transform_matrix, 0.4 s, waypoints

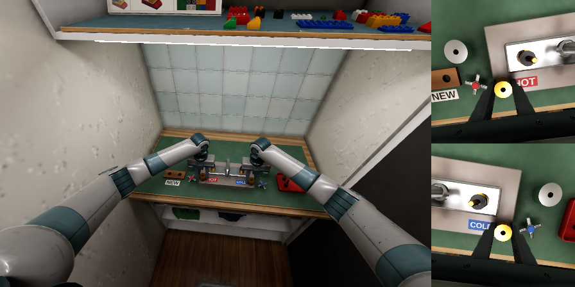R 639 -134 64, 0 0 -100, -1 -100 0, 34. L 642 125 64, 0 0 -100, -1 -100 0, 35. Base. Camera 139 8 821, 71 7 -70, 9 -100 0
right matrix: 1.000 -0.013 -0.002 0.639 -0.013 -1.000 0.001 -0.134 -0.002 -0.001 -1.000 0.064; gripper: 0.034
left matrix: 1.000 -0.012 0.001 0.642 -0.012 -1.000 -0.002 0.125 0.001 0.002 -1.000 0.064; gripper: 0.035
base: 0.000 0.000 0.000

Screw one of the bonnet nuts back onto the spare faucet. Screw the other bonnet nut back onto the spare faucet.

right matrix: 1.000 -0.013 -0.001 0.642 -0.013 -1.000 0.001 -0.131 -0.001 -0.001 -1.000 0.088; gripper: 0.000
left matrix: 1.000 -0.013 0.002 0.646 -0.013 -1.000 -0.002 0.122 0.002 0.002 -1.000 0.087; gripper: 0.000
